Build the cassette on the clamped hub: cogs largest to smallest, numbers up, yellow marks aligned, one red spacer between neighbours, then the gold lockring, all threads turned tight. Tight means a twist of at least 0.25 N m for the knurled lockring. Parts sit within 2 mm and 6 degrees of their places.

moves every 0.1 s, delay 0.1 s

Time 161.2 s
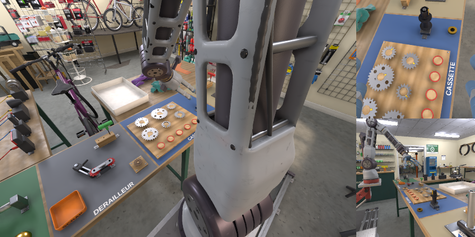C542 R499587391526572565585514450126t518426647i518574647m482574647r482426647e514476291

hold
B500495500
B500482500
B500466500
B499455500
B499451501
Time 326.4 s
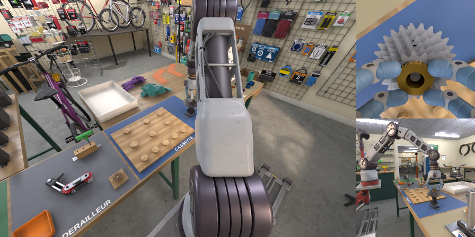C542 R521633437500600500524500403028t518477630i518521631m482516629r482483630e523518359

R501492500t500499500m500502500
R501486499t500498500i500502500m500502500r500499500
R500481498501501500500t500499500i500501500m500501500
R500476496504500500500t500497500i500504500m500507501r500493500
R500473494508500500500t500494501i500507500m500510501r500490500
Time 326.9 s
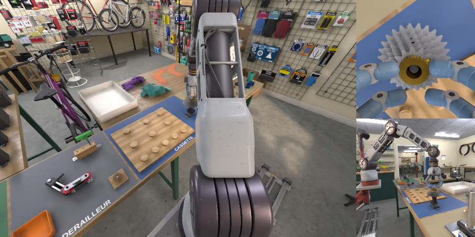C542 R522624437500600503523503403032t518475630i518523631m482519630r482480630e523513354

R500470491511500501500t500491502i500510501m500513501r500488500
R499470490514500501500t500490506i500511506m500513505r500488505
R500470489515500500500t500491510i500512511m500513510r500488510
R500472488515500500500t500489513i500511513m500512513r500491512
R500476490515500500500t501489510i500511510m500511511r500489511
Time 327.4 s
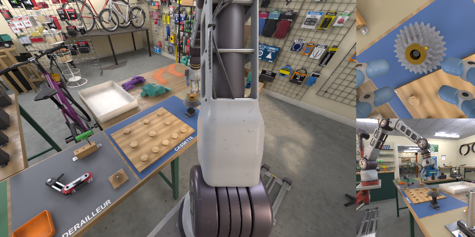C542 R522608432499596528523527407065t518460642i518541642m482540640r482461640e524495336

R500480492515500500500t501489505i500510505m500510506r500489507
R500485496512500500500t500490501i500510502m500510503r500489503
R500489498509500500500t500490500i500510500m500510501r500489501
R500495499505500500500t500489500i500511500m500511500r500489500
Rt500489500i500511500m500511500r500489500
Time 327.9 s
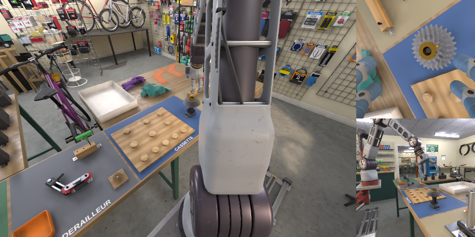C542 R522600430499588547522546414102t518440647i518558647m482558647r482442647e524488325

Rt500489500i500512500m500511500r500489500
Rt500489500i500511500m500511500r500489500
Rt500492500i500510500m500511500r500489500
Rt500495500
hold
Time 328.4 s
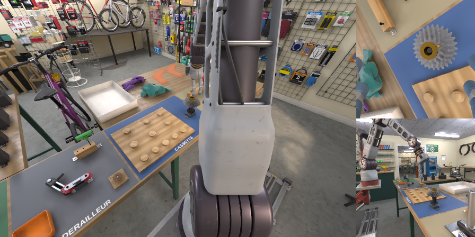C542 R522600430499588547522546414126t518427647i518574647m482574647r482426647e524488325

hold
hold
hold
hold
hold
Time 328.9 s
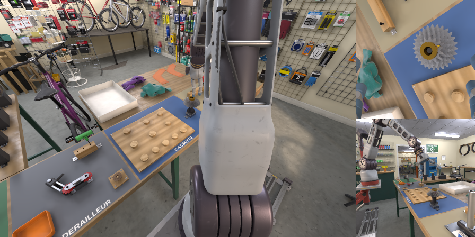C542 R522600430499588547522546414126t518426647i518574647m482574647r482426647e524488325

hold
hold
hold
hold
hold
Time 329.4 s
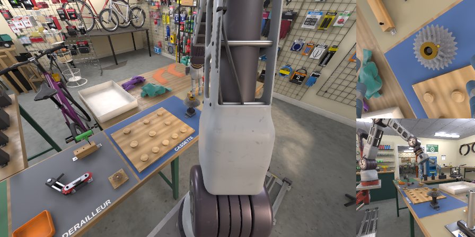C542 R522600430499588547522546414126t518426647i518574647m482574647r482426647e524488325

done
